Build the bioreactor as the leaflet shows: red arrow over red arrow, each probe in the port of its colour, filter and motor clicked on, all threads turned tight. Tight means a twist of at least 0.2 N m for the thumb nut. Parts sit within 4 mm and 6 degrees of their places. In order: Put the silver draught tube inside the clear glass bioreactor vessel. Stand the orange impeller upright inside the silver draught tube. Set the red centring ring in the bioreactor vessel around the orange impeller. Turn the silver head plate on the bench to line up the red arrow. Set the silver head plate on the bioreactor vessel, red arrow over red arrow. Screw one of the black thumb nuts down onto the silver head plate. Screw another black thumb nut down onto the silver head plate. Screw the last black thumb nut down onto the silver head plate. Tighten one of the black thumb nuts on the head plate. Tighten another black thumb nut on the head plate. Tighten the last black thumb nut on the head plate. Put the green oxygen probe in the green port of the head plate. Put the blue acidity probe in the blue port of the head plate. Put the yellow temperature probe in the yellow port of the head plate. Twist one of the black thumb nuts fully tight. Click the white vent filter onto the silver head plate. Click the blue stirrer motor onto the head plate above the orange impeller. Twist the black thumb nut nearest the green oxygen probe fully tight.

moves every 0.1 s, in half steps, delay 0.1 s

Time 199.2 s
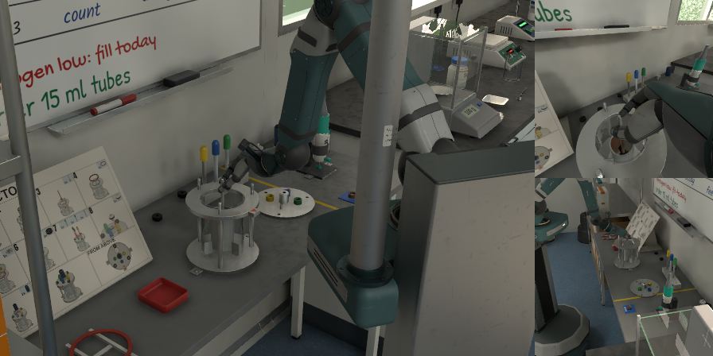C527 R477688617431572501500499600012t515528624i516566626m507544571e534569569

Rm500500502
hold
R500494498
R495476495502498500500
R483458485502494498500
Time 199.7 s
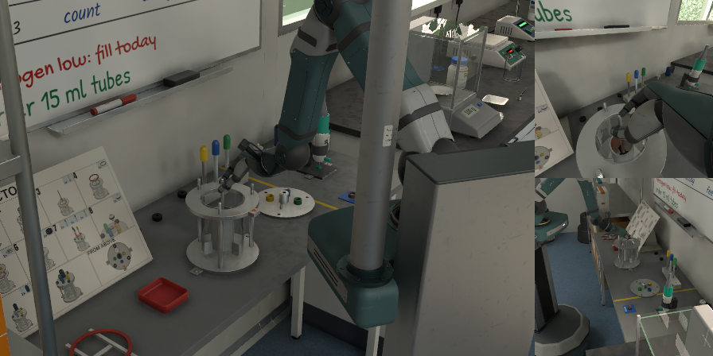C527 R477688617431572501500499600011t515528624i516566626m507544574e534569568

R460456463501484494500
R439468441502476489500
R430490424502470489500
R428510414504468489500
R429524410504468489500
